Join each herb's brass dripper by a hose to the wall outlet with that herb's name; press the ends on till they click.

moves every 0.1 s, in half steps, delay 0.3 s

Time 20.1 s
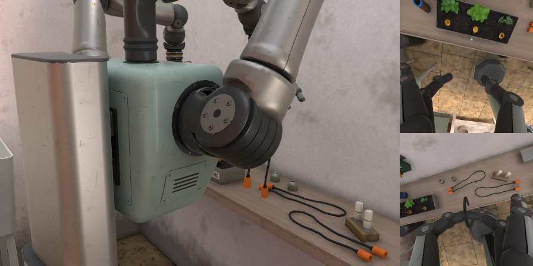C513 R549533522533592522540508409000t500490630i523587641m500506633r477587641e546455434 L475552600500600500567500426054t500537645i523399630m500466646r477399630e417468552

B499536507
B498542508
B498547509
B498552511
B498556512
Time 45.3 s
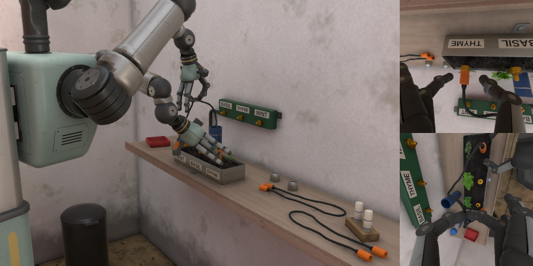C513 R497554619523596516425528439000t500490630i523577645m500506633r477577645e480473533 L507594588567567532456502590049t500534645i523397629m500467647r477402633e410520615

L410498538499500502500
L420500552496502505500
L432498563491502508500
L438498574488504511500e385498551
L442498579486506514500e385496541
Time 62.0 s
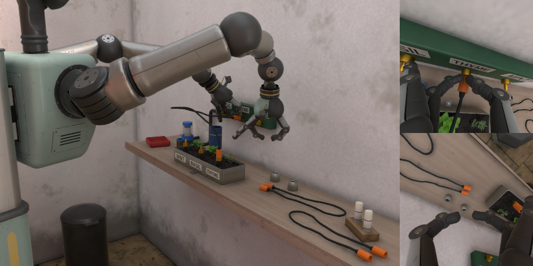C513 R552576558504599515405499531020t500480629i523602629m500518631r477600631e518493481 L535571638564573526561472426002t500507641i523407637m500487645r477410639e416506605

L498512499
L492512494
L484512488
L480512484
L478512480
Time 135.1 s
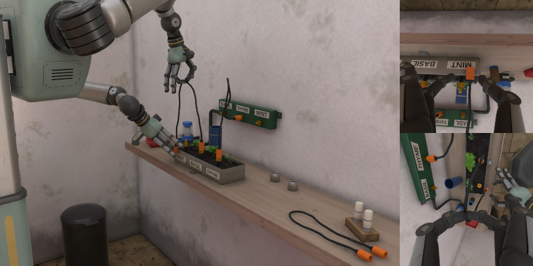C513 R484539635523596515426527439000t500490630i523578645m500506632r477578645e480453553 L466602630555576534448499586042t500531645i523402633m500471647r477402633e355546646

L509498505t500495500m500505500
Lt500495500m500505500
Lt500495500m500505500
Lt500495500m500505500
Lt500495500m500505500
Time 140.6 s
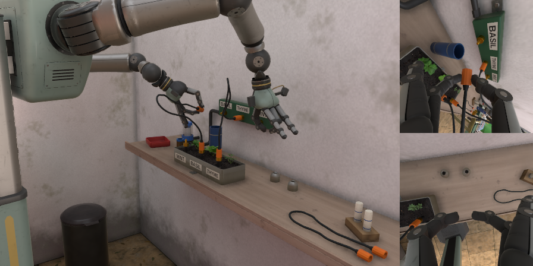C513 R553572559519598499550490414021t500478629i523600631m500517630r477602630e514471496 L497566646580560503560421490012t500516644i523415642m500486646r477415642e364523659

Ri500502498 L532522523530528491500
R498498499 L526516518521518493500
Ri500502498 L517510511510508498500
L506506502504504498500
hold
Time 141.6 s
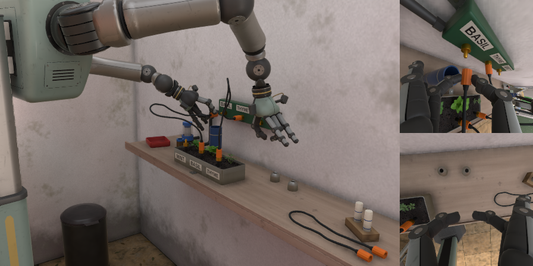C513 R553576558519598499553489416020t500480629i523596635m500518631r477601631e514474496 L510574653585552494539429441012t500516644i523415642m500486646r477415642e373523657

R496498502 L497498500
hold
hold
L497498500
hold
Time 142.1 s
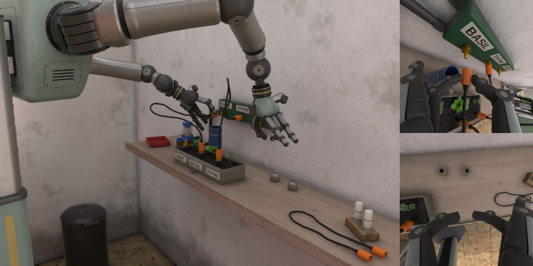C513 R553576558519598499553489416020t500480629i523596635m500518631r477601631e514474497 L510574654585552494539429442012t500516644i523415642m500486646r477415642e373523657

L499498502502500501500
L502498504500498503500
L505496509
L510496513499498502500
L513496516499498502500
L513496513
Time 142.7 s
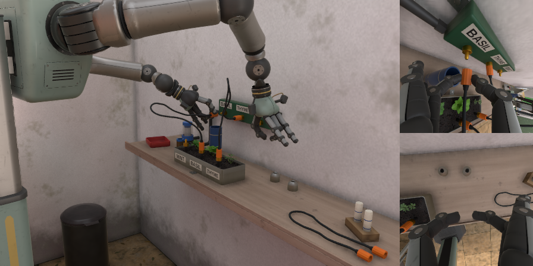C513 R553576559519598499553489416020t500480629i523596635m500518631r477601631e514474497 L510574654584553494541430442012t500516644i523415642m500486646r477415642e374522657

L511496512500498500500
L511498509
L509498507
L505498507
L503496505
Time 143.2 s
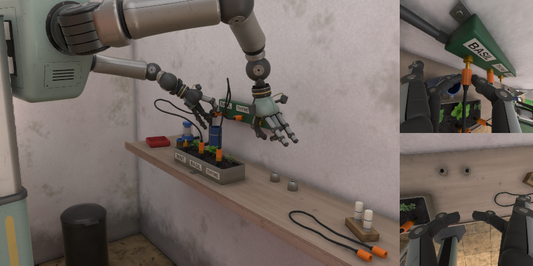C513 R553576559519598499553489416020t500480629i523596635m500518631r477601631e514474497 L514573658584554495542430443012t500516644i523415642m500486646r477415642e378521656

hold
hold
hold
hold
hold
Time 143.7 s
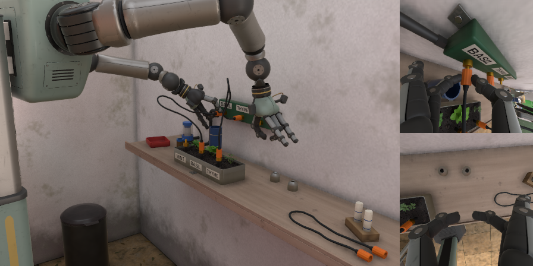C513 R553576558519598499553489416020t500480629i523596635m500518631r477601631e514474497 L516573659584554495542430443012t500516644i523415642m500486646r477415642e380521655

hold
hold
hold
hold
hold
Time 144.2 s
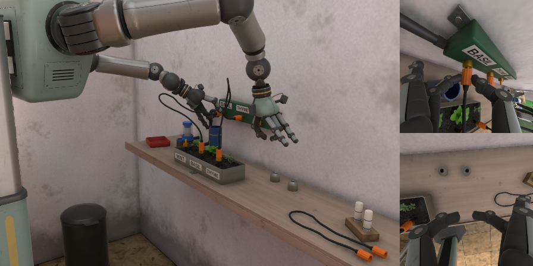C513 R553576558519598499553489416020t500480629i523596635m500518631r477601631e514474497 L516573660584554495542430443012t500516644i523415642m500486646r477415642e380521655

L500498503
L503498505
L507496508
L510496513
L513496516
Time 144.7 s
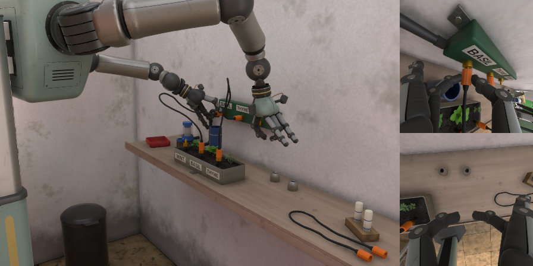C513 R553576558519598499553489416020t500480629i523596635m500518631r477601631e514474497 L516574660584554495542430443012t500516644i523415642m500486646r477415642e381521655

L513496516
L510496513
hold
L508496512
hold
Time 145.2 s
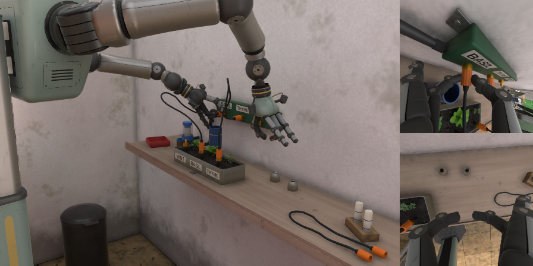C513 R553576558519598499553489416020t500480629i523596635m500518631r477601631e514474497 L518574660584555495542430443012t500516644i523415642m500486646r477415642e383520654

hold
L507496511t500480491m500532482
R500500500 L504496508t500493498m500512496
L501496506t500501500m500500501
L500498503m500499500
L500498503
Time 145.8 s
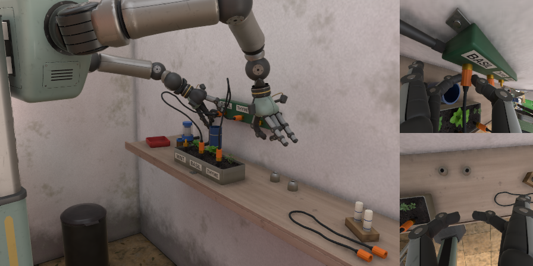C513 R553576558519598499553489416020t500480629i523596635m500518631r477601631e514474497 L518574661584555495542430443012t500516644i523415642m500486646r477415642e383520654

L496498499t500500499m500500499
L490492497t500502499m500498499
L484486497t500507500i500494496m500492500r500494496
L472470500t500512501i500490494m500487500r500490494
L459456503t500513501i500487491m500486500r500487491
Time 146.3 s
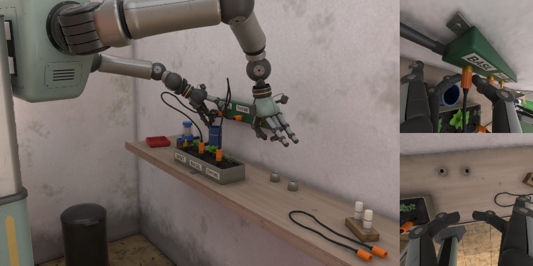C513 R553577559519598499553489416020t500480629i523596635m500518631r477601631e514474497 L518574661584554495542430443017t500519644i523415642m500484646r477415642e383520654

L442448505t500513501i500489491m500488500r500489491
L428446509i500493494r500493494
L411446518i500494494r500494494
L396448524
L388450528
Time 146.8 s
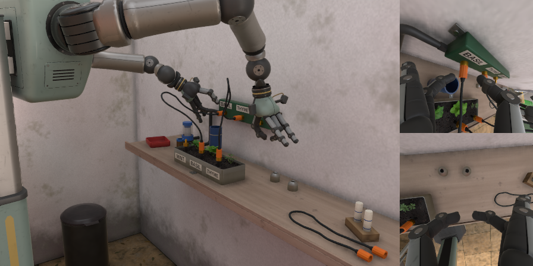C513 R553576558519598499553489416020t500480629i523596635m500518631r477601631e514474497 L509565662584554496542430443044t500531645i523404635m500469646r477404635e373517659

L388450528497500500500
L399456530490494502500
L418460532482486503500
L443468533467474507500
L467472535453462508500
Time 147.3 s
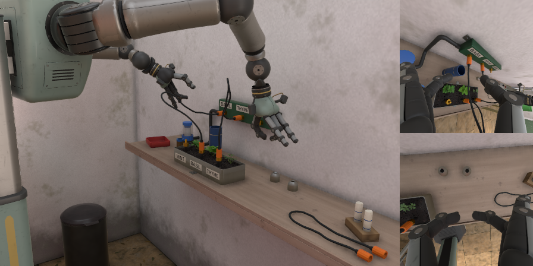C513 R553576559519598499553489416020t500480629i523596635m500518631r477601631e514474497 L482551668584554496543430443053t500536645i523402633m500466646r477402633e345509665

L480474538447452509500
L484476539445448507500
L484476539445446507500
L484476536447446506500
L485478534451450504500
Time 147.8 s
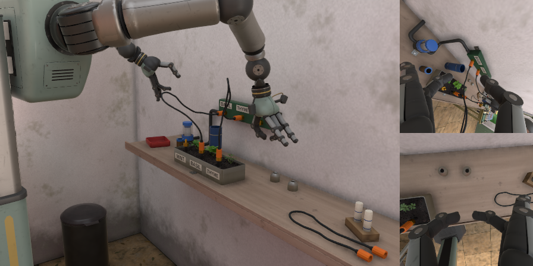C513 R553576559519598499553489416020t500480629i523596635m500518631r477601631e514474497 L467543678581558501558420485053t500536645i523402633m500466646r477402633e334504664

L489482530458456502500
L491486521470468502500
L494492511483482502500
L498494503
L498496499498498499500
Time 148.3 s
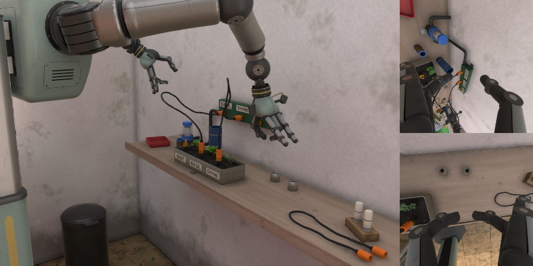C513 R553576559519598499553489416020t500480629i523596635m500518631r477601631e514474497 L463537689576564509552431550053t500536645i523402633m500466646r477402633e336503665

L498498496
hold
B500500499
B500496489
B500489472
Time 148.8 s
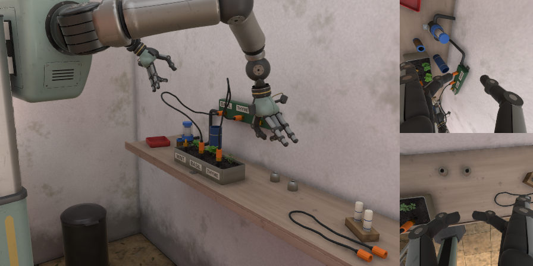C513 R553576559519598499553489416020t500480629i523596635m500518631r477601631e514474497 L463536691575565510547435560053t500536645i523402633m500466646r477402633e337502665

B499483456
B499480446
B499480447
B499483455
B499490473
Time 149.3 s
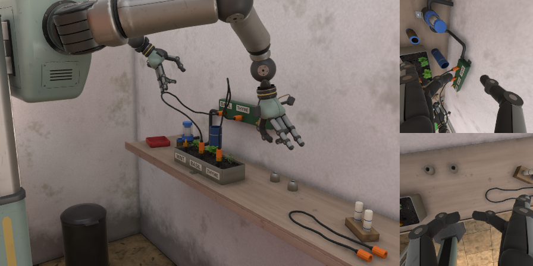C513 R557576543519598497547488412020t500480629i523595635m500518631r477601631e514474483 L477537681576565504552435556053t500536645i523402633m500466646r477402633e351502665

hold
hold
hold
hold
L505496491502500501500
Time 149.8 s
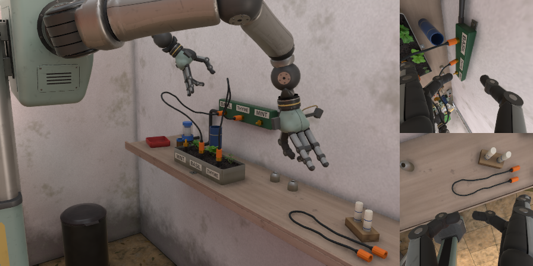C513 R563576511518598495535489407020t500480629i523595635m500518631r477601631e512474459 L502536658576565495559435548053t500536645i523402633m500466646r477402633e373502661

hold
hold
hold
hold
hold
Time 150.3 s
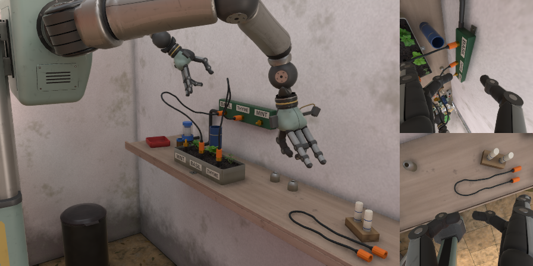C513 R563576512518598495535489407020t500480629i523595635m500518631r477601631e512474460 L502536660576565495559436548053t500536645i523402633m500466646r477402633e374502661

R498514509500500497500
R501536518502498494500
R501566531503496490500e512554527
R502590540503494487500e511568532
R501602537504494485500
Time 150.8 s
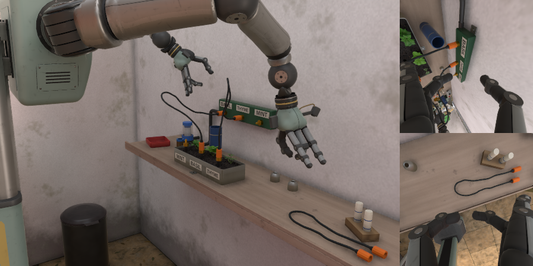C513 R562577513519598495535488407020t500480629i523595635m500518631r477601631e512475460 L502536660576565495559435548053t500536645i523402633m500466646r477402633e374502661

R500598528503496487500
R499574517503498490500
R498546509502498494500
R498520503
hold
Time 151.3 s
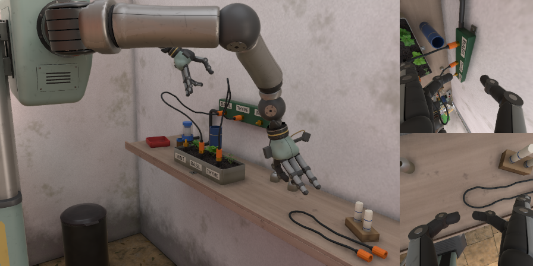C513 R564601522529596498538486408020t500480629i523595635m500518631r477601631e514490468 L502536660576565495559436548053t500536645i523402633m500466646r477402633e374502661

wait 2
R500498497
hold
R499498494
R501498493
hold
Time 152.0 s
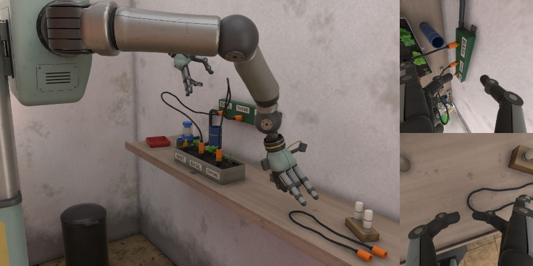C513 R564608524532595499538486409020t500480629i523595635m500518631r477601631e514494470 L502536660576565495559436548053t500536645i523402633m500466646r477402633e374502661

hold
hold
R501510498498500503500
R507524498495502506500e499534530
R512542494492502514500e495548547
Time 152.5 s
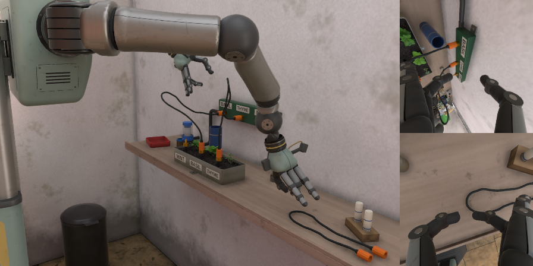C513 R564608523532595499538486409020t500480629i523595635m500518631r477601631e514494470 L502536660576565495559435548053t500536645i523402633m500466646r477402633e374502661

R516552493489502517500
R511548496492502514500
R505538497495502506500
R501524496
R498514496500500500500
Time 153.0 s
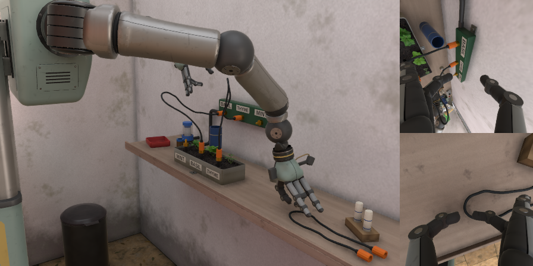C513 R567618522522597492538484409020t500480629i523595635m500518631r477601631e513502479 L502536660576565495559435548053t500536645i523402633m500466646r477402633e374502661

R498508496
R498508496
Rt500499502
Rt500498503
hold
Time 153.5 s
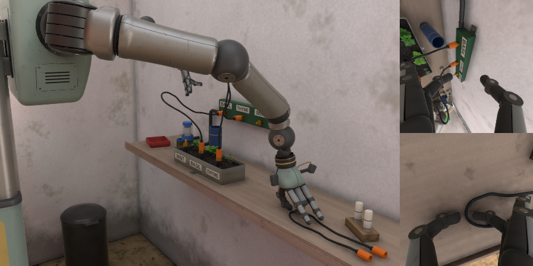C513 R568622522520598491538484409019t500481627i523595635m500518631r477601631e512508485 L502536660576565495559435548053t500536645i523402633m500466646r477402633e374502661

Rt500497504
Rt500499503i500507494m500498500r500502498
Rt500503502m500495500
R499502494
R499502492m500495500r500502498
Rt500502502m500495500
Rt500502501m500495500
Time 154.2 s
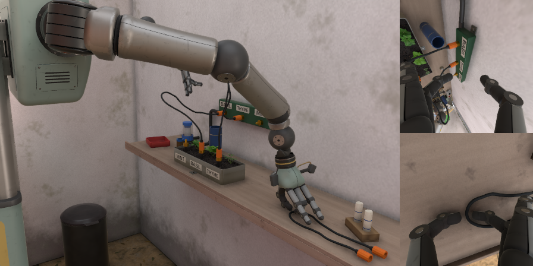C513 R568622523519598491538484409016t500483627i523598633m500516631r477601631e512508485 L502536660576565495559435548053t500536645i523402633m500466646r477402633e374502661

Rt500502501m500495500
Rt500503501m500495500
Rt500503501m500495500
R499498494t500503501m500495500
R499494494t500503501m500495500
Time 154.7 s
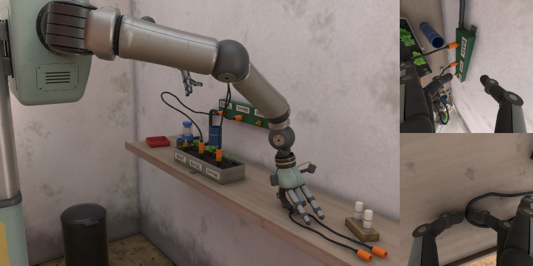C513 R568622522519598491538484409004t500487628i523600631m500509631r477600631e512508485 L502536660576565495559435548053t500536645i523402633m500466646r477402633e374502661

R499484494t500499500m500498499
R499472494t500503498i500501499m500494496r500502498
R499460494t500505497i500498501m500491494r500499501
R499450492t500507497i500495504m500490494r500495504
R502436488503500500500i500494505r500493505
